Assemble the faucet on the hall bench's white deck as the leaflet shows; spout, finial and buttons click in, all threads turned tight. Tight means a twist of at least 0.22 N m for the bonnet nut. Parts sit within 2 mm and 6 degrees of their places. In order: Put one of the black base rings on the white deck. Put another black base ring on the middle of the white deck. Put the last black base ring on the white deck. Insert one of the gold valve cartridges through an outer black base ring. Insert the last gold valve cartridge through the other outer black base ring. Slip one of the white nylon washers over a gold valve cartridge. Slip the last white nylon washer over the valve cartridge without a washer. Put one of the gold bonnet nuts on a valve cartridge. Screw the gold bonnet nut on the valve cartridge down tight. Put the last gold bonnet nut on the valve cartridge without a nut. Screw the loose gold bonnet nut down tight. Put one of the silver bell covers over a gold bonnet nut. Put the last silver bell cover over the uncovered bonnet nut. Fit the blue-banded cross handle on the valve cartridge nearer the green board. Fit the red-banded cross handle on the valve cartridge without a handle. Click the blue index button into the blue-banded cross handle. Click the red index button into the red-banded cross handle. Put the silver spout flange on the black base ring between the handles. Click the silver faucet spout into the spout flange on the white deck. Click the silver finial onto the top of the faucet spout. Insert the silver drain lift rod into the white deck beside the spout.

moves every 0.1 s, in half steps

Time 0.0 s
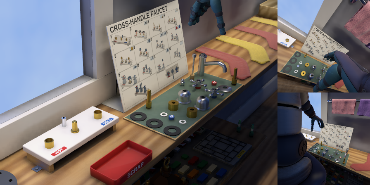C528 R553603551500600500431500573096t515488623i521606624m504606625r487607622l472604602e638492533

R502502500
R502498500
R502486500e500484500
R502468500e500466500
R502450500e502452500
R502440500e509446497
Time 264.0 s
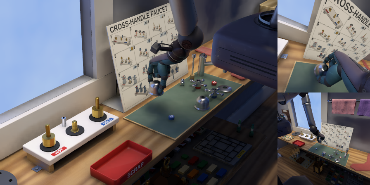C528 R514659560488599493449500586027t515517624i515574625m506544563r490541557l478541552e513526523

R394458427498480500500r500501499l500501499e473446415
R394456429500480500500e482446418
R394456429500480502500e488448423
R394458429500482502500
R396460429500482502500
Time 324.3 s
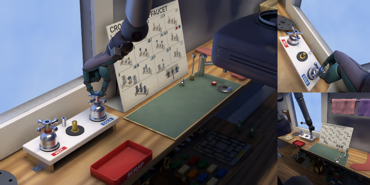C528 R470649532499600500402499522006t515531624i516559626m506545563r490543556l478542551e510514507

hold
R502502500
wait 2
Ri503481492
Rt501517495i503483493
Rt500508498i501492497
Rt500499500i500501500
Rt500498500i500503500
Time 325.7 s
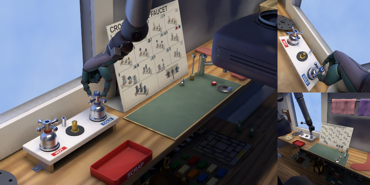C528 R470649532499600500402499522019t515523624i515570626m507544568r490541561l478540555e510514507

R502500498m500500505r500500502l500499504
R502498498m500500505r500500502
R504490499r500500502
R506480501r500500502l501500501
R519476511m500500501r500500502l501500501
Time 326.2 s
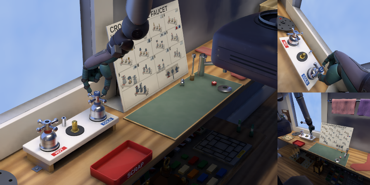C528 R470648531499600500402499522018t515524624i515570626m507544573r490541564l478539559e511513507

R534476526502498500500r500500502
R560488546502498498500
R581502561504498499500r500499501
R598516574504498499500
R605524577504496499500e523522562
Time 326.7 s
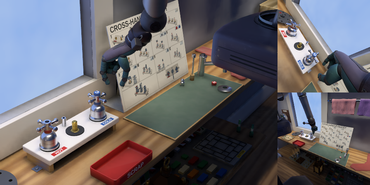C528 R483646542500600502402499521018t515524624i515570626m507544574r490540566l479539559e516510515

R607528580504496499500
R607528580504496499500
R605528579504496499500
R605530579504496499500
R605530579504498499500e538538567
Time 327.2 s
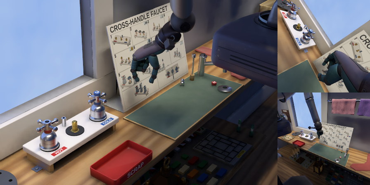C528 R509652561501600506402500517018t515524624i515570626m507544574r490540566l479539559e523517531

R607530580506498499500e539544563
R607530580506496499500e541546561
R607530580
R605528579504496499500
R605528579504498499500
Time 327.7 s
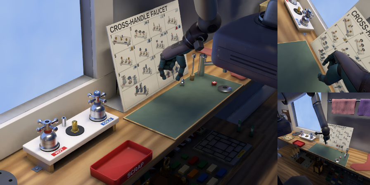C528 R533659579502600510401500515018t515524624i515570626m507544574r490540566l479539559e533527545

R605528577506496499500
R607530580
R605530577506496501500
R605530579
R603528577506496499500
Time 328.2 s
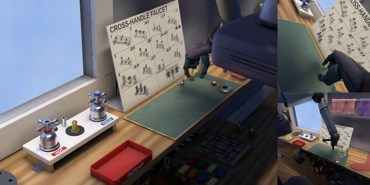C528 R554664595501599513401500513018t515524624i515570626m507544574r490540566l479539559e548539557

R602528575
R591528567506496499500
R578528557
R558528542504498499500
R538528528504498499500
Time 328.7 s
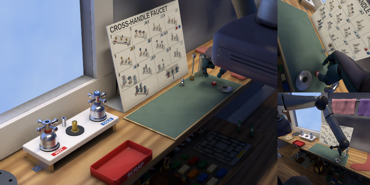C528 R574671610502599516401500510018t515524624i515570626m507544574r490540566l479539559e563551563

R520524515
R511518506
R504510501
hold
hold
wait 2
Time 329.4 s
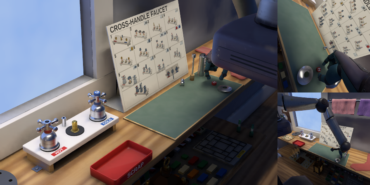C528 R576674612502598517400500510018t515524624i515570626m507544574r490540566l479539559e566554563

hold
R498500500
hold
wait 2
R498510498
R498518498
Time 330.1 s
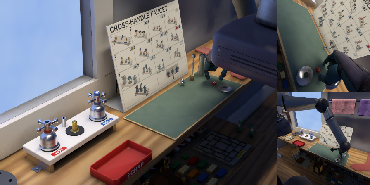C528 R575674612502598517400500510018t515524624i515570626m507544574r490540566l479539559e566555563

R499528496
R500528498
R500524498
R500516500
hold
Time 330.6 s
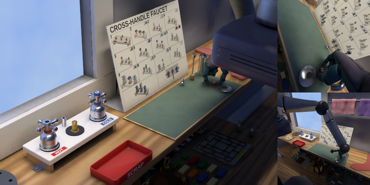C528 R575679612502598517400500510018t515524624i515570626m507544574r490540566l479539559e567559563

hold
hold
Rt500505500i500494500
hold
Ri500494500
Rt500504500i501494500
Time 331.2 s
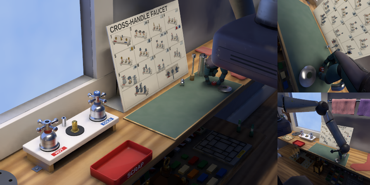C528 R575679612502598517400500510011t516528624i515564626m507544574r490540566l479539559e567559563

Ri501494500
Rt500504500i501493500
Rt499500500i500497499
Rt500505499i501493498m500500499r500500499
Rt501510497i502490496m500500497r500500497l500500497
